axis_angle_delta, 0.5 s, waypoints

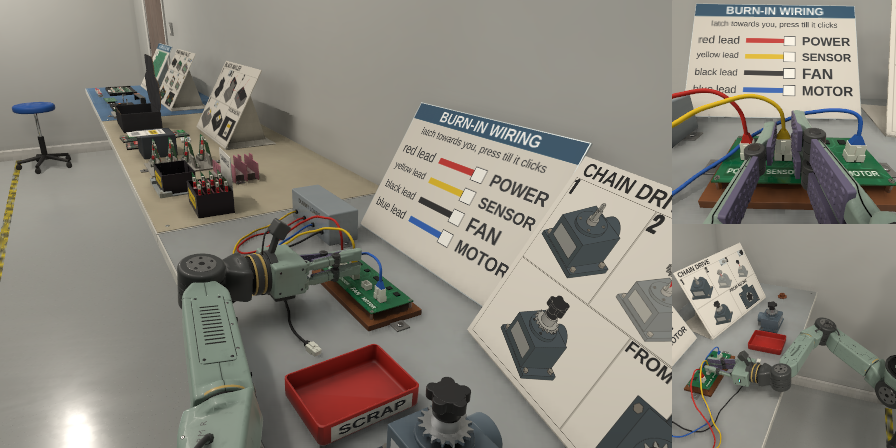R 823 268 913, 98 19 -8, 19 -98 1, 15. Camera 578 -444 1296, 28 88 -39, 95 -30 0

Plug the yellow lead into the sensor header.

position: 0.1 0.0 -1.3; rotation: -0.30 0.95 -0.10 0.9; gripper: 0.0
